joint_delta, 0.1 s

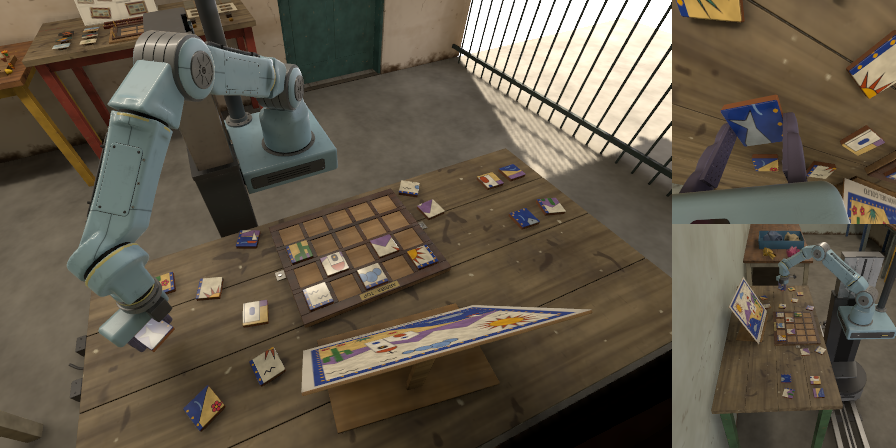R joints 128 55 -1 73 -16 61 -94, -335 -495 64, -1 1 -100, 78 62 -1, 51. Torso joints 529. Base. Camera -113 -899 656, 22 63 -75, 93 -37 -4

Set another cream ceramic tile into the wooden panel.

R480438517632511420503495
